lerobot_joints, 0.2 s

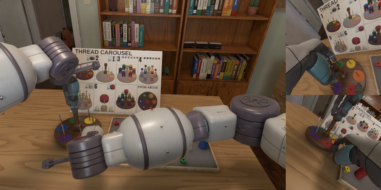R joints 118 -4 -95 100 29 -99 102, 672 313 8, 29 1 -96, 96 -1 29, 0, tips 44 96 117, 40 136 150, 8 50 80. L joints 144 66 -103 107 65 -73 66, 793 391 138, 1 -1 -100, -94 -34 0, 43, tips 21 -26 153, 34 -90 155, 9 -89 154. Torso joints 280. Camera 181 204 530, 86 -10 -50, -10 -99 3
{"right_j1.pos": 118.0, "right_j2.pos": -3.5, "right_j3.pos": -95.1, "right_j4.pos": 99.6, "right_j5.pos": 28.8, "right_j6.pos": -98.8, "right_j7.pos": 101.6, "right_grip.pos": 0, "right_thumb_x.pos": 44.0, "right_thumb_y.pos": 95.7, "right_thumb_z.pos": 117.3, "right_index_x.pos": 39.9, "right_index_y.pos": 136.1, "right_index_z.pos": 149.5, "right_middle_x.pos": 7.5, "right_middle_y.pos": 50.1, "right_middle_z.pos": 80.1, "left_j1.pos": 143.5, "left_j2.pos": 65.9, "left_j3.pos": -102.8, "left_j4.pos": 107.3, "left_j5.pos": 64.6, "left_j6.pos": -73.0, "left_j7.pos": 65.7, "left_grip.pos": 36, "left_thumb_x.pos": 21.1, "left_thumb_y.pos": -26.0, "left_thumb_z.pos": 153.0, "left_index_x.pos": 33.6, "left_index_y.pos": -89.7, "left_index_z.pos": 154.6, "left_middle_x.pos": 8.6, "left_middle_y.pos": -89.1, "left_middle_z.pos": 154.2, "t1.pos": 280.1}

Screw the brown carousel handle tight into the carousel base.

{"right_j1.pos": 117.8, "right_j2.pos": -3.5, "right_j3.pos": -94.7, "right_j4.pos": 99.1, "right_j5.pos": 30.1, "right_j6.pos": -98.6, "right_j7.pos": 100.9, "right_grip.pos": 0, "right_thumb_x.pos": 43.9, "right_thumb_y.pos": 95.6, "right_thumb_z.pos": 117.3, "right_index_x.pos": 39.1, "right_index_y.pos": 126.7, "right_index_z.pos": 152.8, "right_middle_x.pos": 7.5, "right_middle_y.pos": 49.5, "right_middle_z.pos": 80.4, "left_j1.pos": 144.0, "left_j2.pos": 59.7, "left_j3.pos": -104.0, "left_j4.pos": 105.6, "left_j5.pos": 61.9, "left_j6.pos": -89.7, "left_j7.pos": 91.7, "left_grip.pos": 36, "left_thumb_x.pos": 21.2, "left_thumb_y.pos": -26.3, "left_thumb_z.pos": 152.9, "left_index_x.pos": 33.6, "left_index_y.pos": -89.7, "left_index_z.pos": 154.7, "left_middle_x.pos": 8.6, "left_middle_y.pos": -89.2, "left_middle_z.pos": 154.2, "t1.pos": 278.5}
